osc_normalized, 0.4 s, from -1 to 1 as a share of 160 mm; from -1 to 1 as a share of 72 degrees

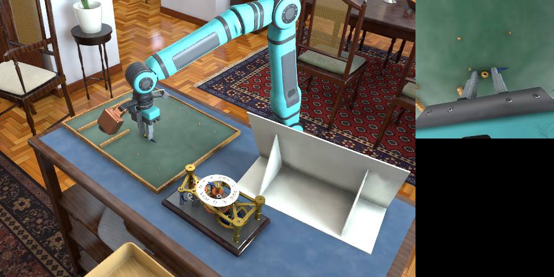R 659 -297 25, 0 0 -100, 10 99 0, 30. Base. Camera 1415 454 820, -66 -43 -61, -56 83 3

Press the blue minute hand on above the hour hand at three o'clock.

[0.003, 0.004, -0.003, 0.006, -0.003, -0.002, 0.93, 0.000, 0.000, 0.000]
